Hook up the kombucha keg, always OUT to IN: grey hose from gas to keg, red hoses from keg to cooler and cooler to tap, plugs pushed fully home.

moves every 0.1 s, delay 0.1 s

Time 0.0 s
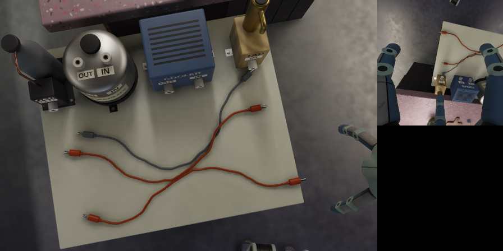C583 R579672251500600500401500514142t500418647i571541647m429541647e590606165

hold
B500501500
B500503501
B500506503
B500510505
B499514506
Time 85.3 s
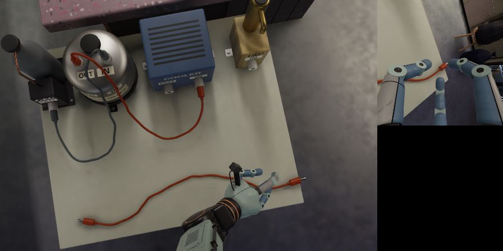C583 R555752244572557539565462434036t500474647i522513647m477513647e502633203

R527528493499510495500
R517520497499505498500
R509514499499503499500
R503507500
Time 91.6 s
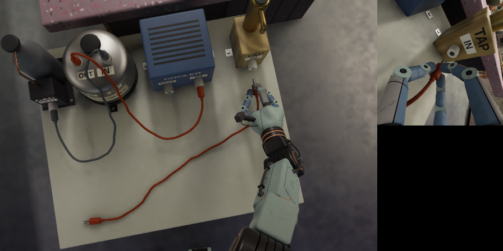C583 R548760308485549586581457539012t500483645i509504646m487509646e528659213

R501495512501498500500
R500497511501499500500
R499499509
R499500508
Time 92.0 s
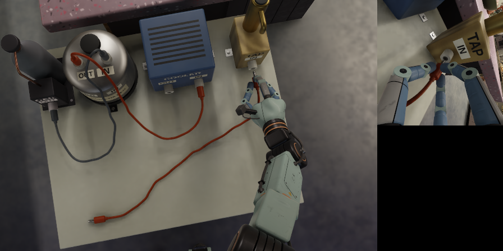C583 R548759313483548586581457540012t500483645i509504646m486509646e528661214

R498500507
hold
R500500502
Rt499509496i496497498m508491495
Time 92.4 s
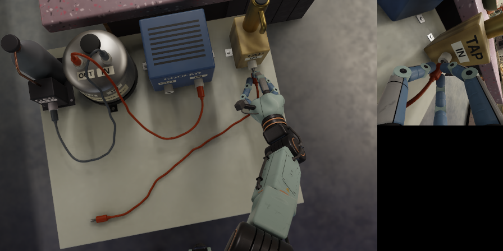C583 R548759315483548586581457540012t500483645i509503646m487509646e527662214

R500500501t499509496i496498498m508492495
Rt499511495i493496497m510490494
R499500502501500500500t499516492i487493492m516487489
R499501504t499516491i486492491m517486488
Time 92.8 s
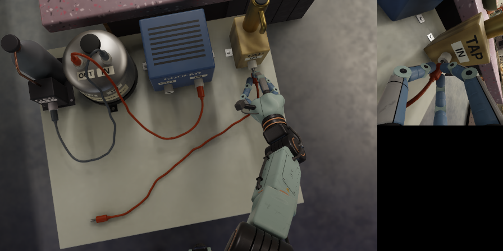C583 R548758315483547586581456540012t500484645i508503646m487509646e527662214

R499501506501500500500t499516491
R499502507502500501500t499516491
R498502509
R498502509
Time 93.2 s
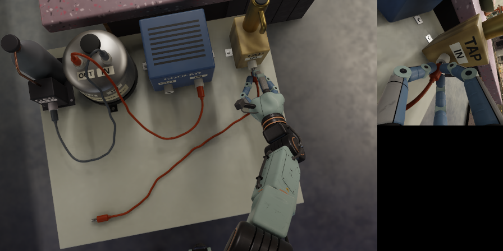C583 R547758317482545587581456539011t500484644i508503645m487509645e527664215

Rt499515492i488493493
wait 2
R499501502t499509496i493496496m511491494
R499500499t500502499i499499499m502498499
R500500495501500500500t500498500i501501500m499501500
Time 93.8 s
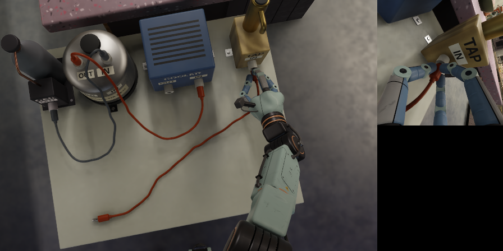C583 R547758317482545587581456539011t500484644i508503645m487509646e527664215

R501501492503500500500t500496500i503502500m497501500
R501503492505500501500i503502500m497501500
R501504493506500501500
R501505497506500501500t500501500
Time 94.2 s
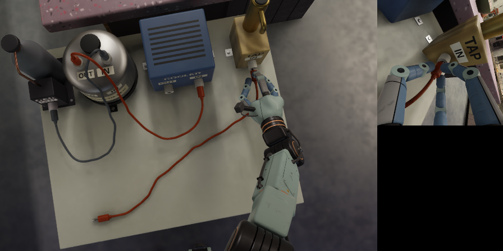C583 R548759314482541590581455537018t500480645i510505645m484511646e529665215

R501504499505500501500t500501502i498500501m502497501
R501503500503500501500i501502501
R500502501t500502502i501502501m503497501
Rt500504500m505497499
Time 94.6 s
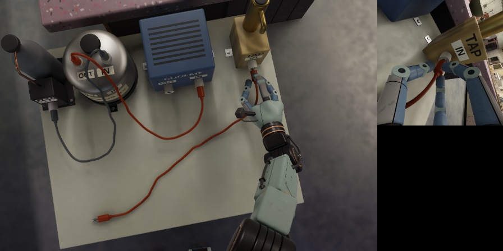C583 R548760314482535592582454534018t500481646i512506646m484509647e530668215

R499500502t500505500m501499499
Rt500501500i499501500m502499499
Rt500511495i486493492m515491492
Rt500521488i474486481m528484481
Rt500528481i467481471m535479470
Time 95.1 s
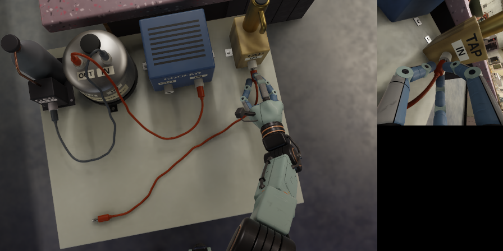C583 R548760314482535592582454534014t500484647i511506646m486508647e529668215

Ri468482472m534480471
R500501502501499500500t500527483
R500502503502498500500
R500503505502498500500t500525484
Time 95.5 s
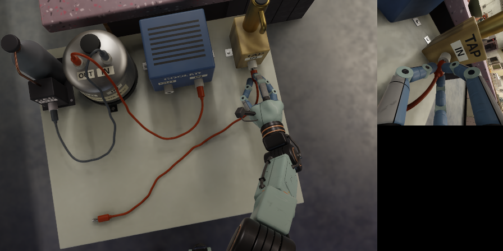C583 R548760314481534592582453534012t500486645i511505645m488509646e530669215

R499503507502498501500
R498503510
R497502512
R496502513499501499500
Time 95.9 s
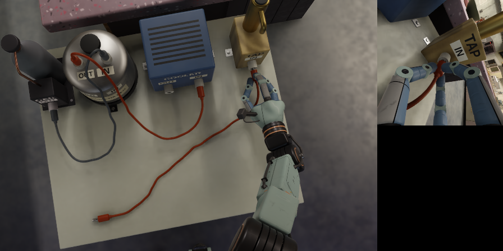C583 R548760315479531593581453534012t500485645i511505645m488508646e531671215

R496502513
R497503513500500500500
R499504510502498501500
hold
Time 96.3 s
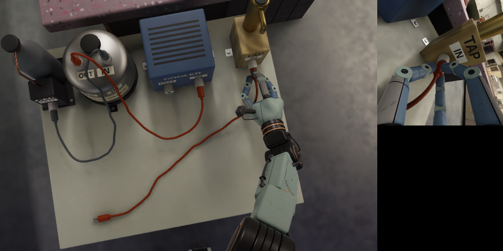C583 R548760316479531593581453534011t500485645i510505644m488507645e531672216

R499504509500499500500
hold
hold
R498502505
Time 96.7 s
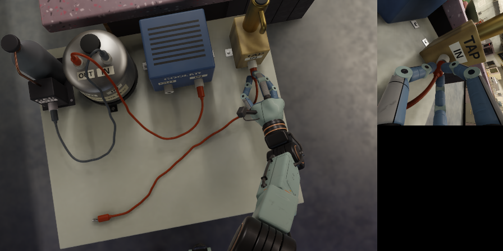C583 R548760316478530593581453535011t500484645i510504644m488507645e531672216

R499501502
R499500499
R499500497t500521488i475487481m526485481
R499499497t500507497i491495495m510494495
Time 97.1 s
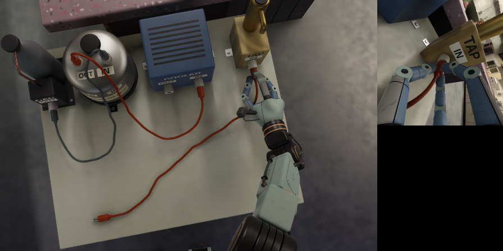C583 R548760316478530593581453535012t500485645i510505645m488508645e531671216

R500499497t500499500i501500500m499500500
R500499496t500497500i503501500m498501500
Rt500495499i504502499m497501499
Rt500493500i508505500m494502499
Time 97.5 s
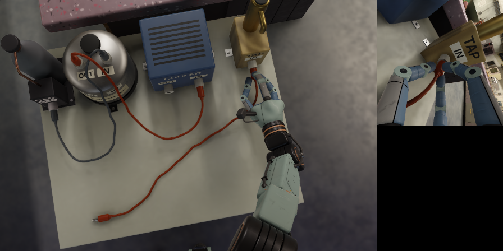C583 R548760315478530593581453535017t500482646i513506645m485510646e531671215

Rt500495501i507505501m493503500
Rm495502501
Ri503503501m498501501
R500500499t500498500i503503501m498501501
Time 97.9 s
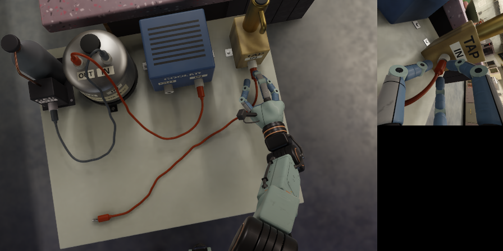C583 R548760314478530593581453535030t500476646i519510646m479512646e531670215

R501497496
R502493492499501500500t500498500
R501486484497503501500
R499481476495505500500
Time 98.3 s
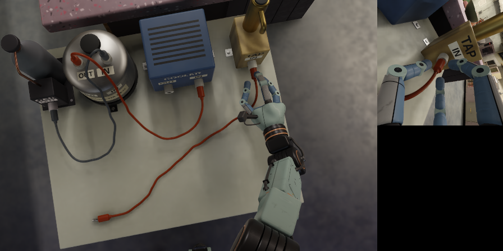C583 R548756311479532593582454534035t500474646i522513646m478513647e531665213

R490482470490508497500
R479485467485511494500
R469489464481513491500
R465493464480512490500
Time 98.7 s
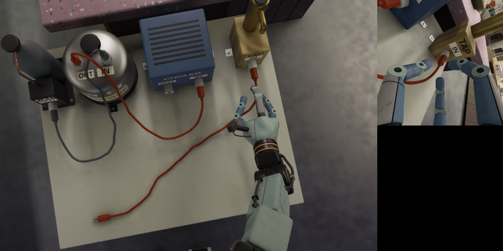C583 R541750296497550586583453530035t500474646i522513646m478513647e519643207

R462495464479509492500
R460497463478507494500
R458498462477505496500
R457499463478504499500
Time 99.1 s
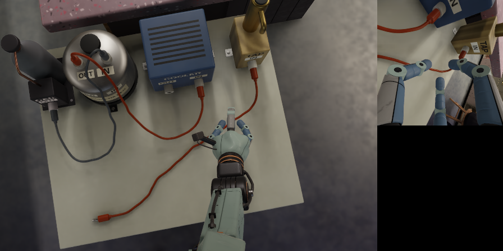C583 R527749282510571570582454534035t500474646i522513646m478513647e505631200

R455500463478502502500
R457501465479501505500
R468500474485500505500
R476501482489500505500
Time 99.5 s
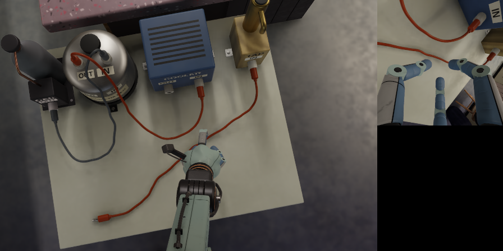C583 R508750265509589545585470543035t500474646i522513646m478513647e494621190

R480502487491499505500
R482501488492499506500
R482500487492500506500
R476501480489500509500
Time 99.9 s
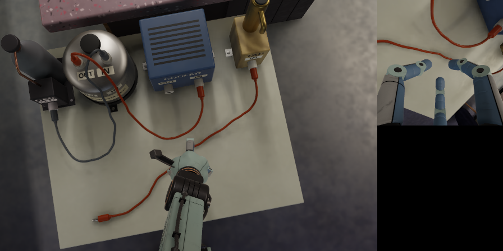C583 R501750260503594535586480546035t500474646i522513646m478513647e492620189

R469503474486500512500
R465504471484500516500
R466504472483500518500
R467505473484501520500
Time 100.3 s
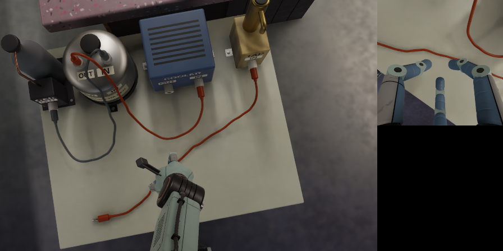C583 R485752247481597512587512547035t500474646i522513646m478513647e491620189

R470506475485501521500
R472506476486503522500
R473507476486504523500
R473509477486505524500
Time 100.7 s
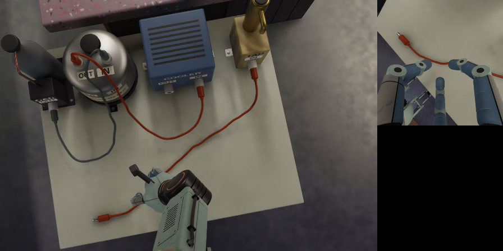C583 R471754236451587494580547538035t500474646i522513646m478513647e494625195

R473510477487505525500
R473512477487506523500
R473514477488505521500
R475516481490503516500
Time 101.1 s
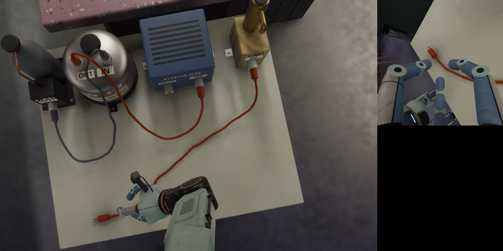C583 R460757227427567486563574522035t500474646i522513646m478513647e497633204

R479517484491502512500
R486514490494500506500
R492511495497499502500
R497506498
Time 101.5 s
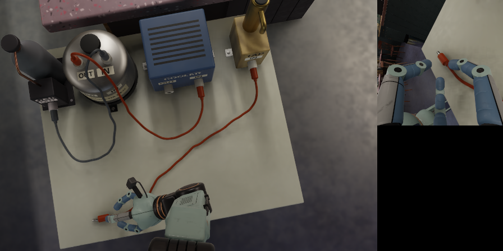C583 R451764221418553480552585513035t500474646i522513646m478513647e497646213

hold
hold
hold
R492501498500501500500
R485503496500503500500
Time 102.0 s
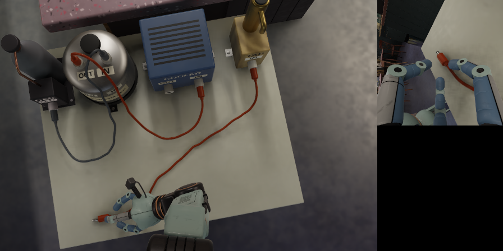C583 R451764221418553480552585513035t500474646i522513646m478513647e496646214

R482505496500504500500
R484506496500504500500
R488508497
R493508499
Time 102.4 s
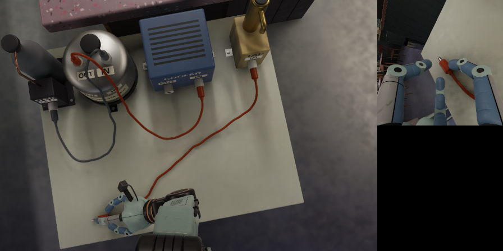C583 R444767219417553484552585510035t500474646i522513646m478513647e492648215

R497507500
R499506500t500505500i496497500m505497500
R500505500
R500505500t500505500i496498500
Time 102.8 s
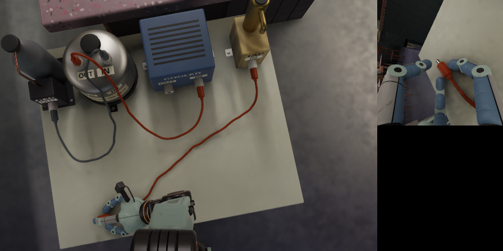C583 R442770219417553484552585510031t500476647i521511646m479511647e491650216

R500505500t500505500i496499500m505498500
R500504500t500505500i496500500m505499500
R500504499t500505500i496501501m505500500
Rt500505500i495501501m505500500
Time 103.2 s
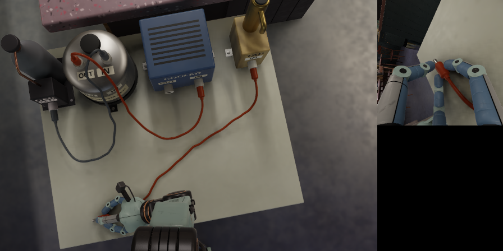C583 R443771219417553484552585510018t500483646i517505646m485506646e491651217

R499503500t500505500i499505500m501503500
Rt500501500i497504500m502503500
Rt500503498i493502498m507501498
Rt500506496i489499496m511498496
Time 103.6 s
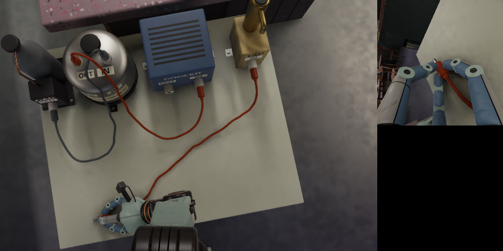C583 R443771219417553484552585510014t500486646i516504646m486504646e491652217

Rt500507496
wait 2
R499497499501500500500t500509496i486497494m514496493
R500490500501501500500t500510495i484496493m516495492
R502480502501504500500i484495492m516494491
